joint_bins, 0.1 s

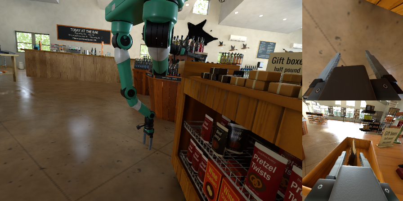R joints -53 58 76 113 85 -137, 510 102 967, 93 -29 -21, -30 -95 0, 44. L joints 0 5 50 0 -54 0, 231 199 302, 0 0 -100, 0 -100 0, 80. Torso joints 13. Base. Camera -336 -758 896, 50 84 -22, 87 -49 9

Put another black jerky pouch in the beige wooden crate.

119 123 142 121 133 121 168 128 128 128 128 128 128 255 128 128 128 128
